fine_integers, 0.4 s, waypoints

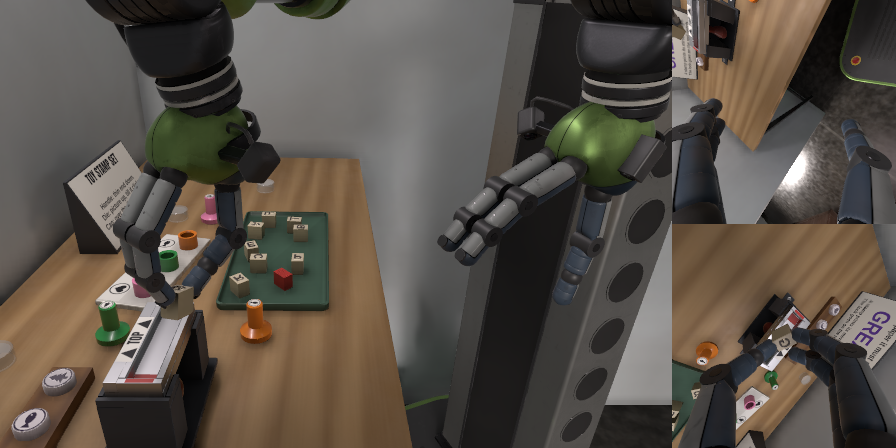R 457 121 144, 32 20 -93, 84 40 38, 14, tips 0 -17 144, 12 17 147, -12 12 145. L 189 222 156, 51 0 -86, -86 0 -51, 126, tips 0 75 145, 12 -74 147, -12 -74 147. Base. Camera 476 485 370, -36 -82 -44, -92 39 2
45681,12061,14420,15511,24818,5147,1381,0,-1673,14444,1152,1675,14661,-1152,1161,14483,18895,22243,15639,-19161,19201,-5297,12610,0,7517,14544,1151,-7409,14653,-1151,-7409,14653,0,0,0

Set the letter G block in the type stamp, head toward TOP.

47341,10402,14413,23881,18145,1636,30,0,-1387,14339,1151,1101,14499,-1152,1151,14488,18886,22196,15650,-19097,19139,-5354,12610,0,7519,14542,1152,-7410,14652,-1152,-7410,14652,-45,-2,-1
